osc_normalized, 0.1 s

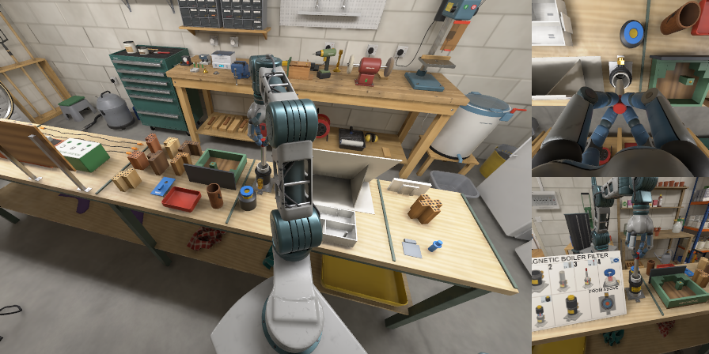R 562 -246 254, 0 0 -100, 100 -5 0, 15, tips 0 -17 157, 16 0 157, 0 17 157, -19 0 156. Base. Camera 8 117 713, 59 -40 -71, -56 -83 0

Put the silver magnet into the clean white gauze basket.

[0.000, 0.000, 0.000, 0.000, 0.000, 0.000, 1.00, 0.000, 0.000, 0.000, 0.000, 0.000, 0.000, 0.000, 0.000, 0.000, 0.000, 0.000, 0.000, 0.000, 0.000, 0.000]
